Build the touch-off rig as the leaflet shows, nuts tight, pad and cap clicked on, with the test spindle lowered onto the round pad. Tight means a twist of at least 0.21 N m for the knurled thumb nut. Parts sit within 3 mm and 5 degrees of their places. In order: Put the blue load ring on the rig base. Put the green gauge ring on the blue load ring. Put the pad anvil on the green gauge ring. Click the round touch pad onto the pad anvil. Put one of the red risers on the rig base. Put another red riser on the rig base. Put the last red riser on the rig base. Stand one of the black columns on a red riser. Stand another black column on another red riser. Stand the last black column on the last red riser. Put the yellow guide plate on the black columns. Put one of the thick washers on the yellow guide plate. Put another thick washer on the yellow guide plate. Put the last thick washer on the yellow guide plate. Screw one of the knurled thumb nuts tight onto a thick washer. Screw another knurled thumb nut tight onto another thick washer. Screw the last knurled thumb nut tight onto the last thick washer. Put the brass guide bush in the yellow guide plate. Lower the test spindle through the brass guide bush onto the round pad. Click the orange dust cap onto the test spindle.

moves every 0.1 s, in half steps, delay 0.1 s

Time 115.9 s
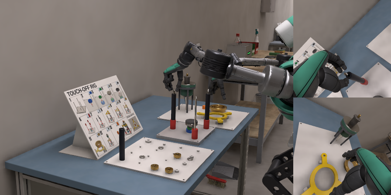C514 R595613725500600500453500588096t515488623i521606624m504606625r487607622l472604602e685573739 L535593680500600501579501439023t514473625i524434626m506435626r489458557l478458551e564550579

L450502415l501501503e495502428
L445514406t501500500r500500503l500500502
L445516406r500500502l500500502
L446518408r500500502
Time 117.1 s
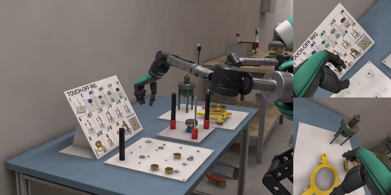C514 R595613725500600500453500588096t515488623i521606624m504606625r487607622l472604602e685573739 L503598629500600500578500438029t515475625i524432626m506432626r490460566l479461560e567558540

L443516408
L445516409
L448516409
L450514415e507502487
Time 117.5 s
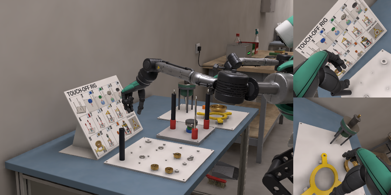C514 R595613725500600500453500588096t515488623i521606624m504606625r487607622l472604602e685573739 L490602608500600500578500438029t515475625i524432626m506432626r490460566l479461560e569562534

L457512428e500502497
L469506447e497504500
L481506465
L491502484
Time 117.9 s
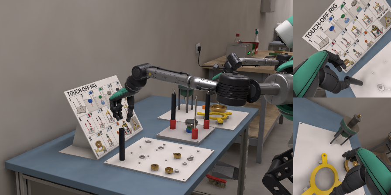C514 R595613725500600500453500588096t515488623i521606624m504606625r487607622l472604602e685573739 L480605593500600501578500438029t515475625i524432626m506432626r490460566l479461560e570564533

hold
hold
hold
hold
